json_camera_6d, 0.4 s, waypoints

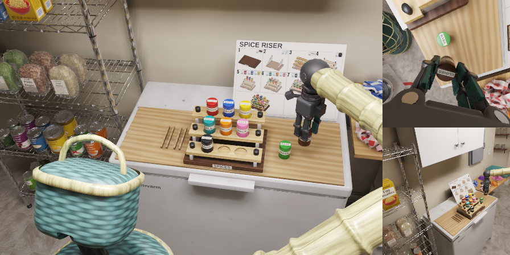R 387 9 1284, 9 73 68, 77 -48 42, 39. Camera 1077, -8 -73 -68
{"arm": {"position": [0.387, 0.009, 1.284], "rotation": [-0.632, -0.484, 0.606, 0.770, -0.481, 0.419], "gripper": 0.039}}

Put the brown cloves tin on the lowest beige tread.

{"arm": {"position": [0.341, -0.002, 1.275], "rotation": [-0.906, -0.224, 0.358, 0.413, -0.648, 0.640], "gripper": 0.036}}
